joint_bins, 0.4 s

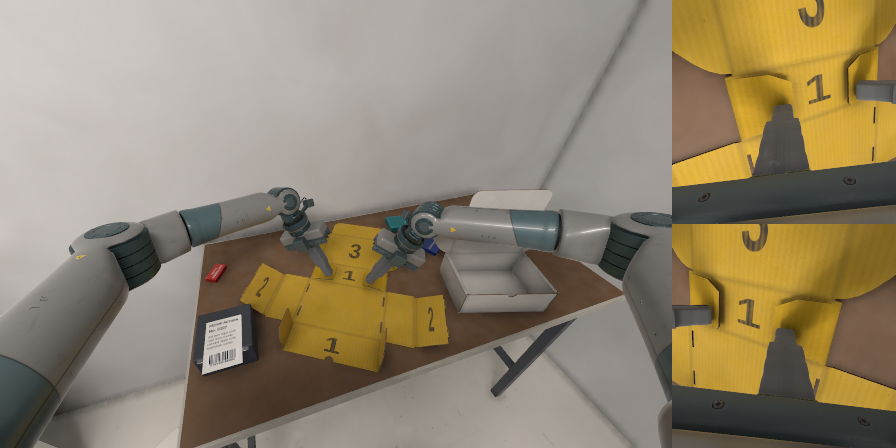R joints 81 44 -98 100 -91 52 -109, 637 -148 24, 13 42 -90, -26 -86 -44, 0. L joints 78 17 -90 70 -78 68 -149, 675 -24 24, -13 -42 -90, -27 -86 44, 0. Torso joints 728. Base. Camera 142 -8 616, 79 -6 -61, -8 -100 0

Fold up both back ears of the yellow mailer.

141 151 129 142 143 138 116 0 138 143 134 131 137 143 119 0 127 128 128 128
